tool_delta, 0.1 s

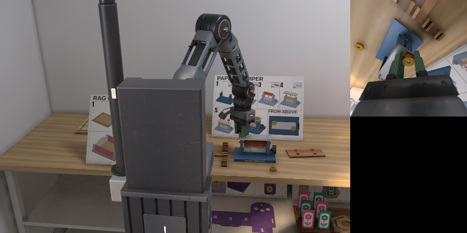R 254 687 1504, -1 100 0, -62 0 79, 26. Base. Camera 799, -2 37 93, 100 4 0

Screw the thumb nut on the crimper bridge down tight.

R499500500501500557474 B500500500
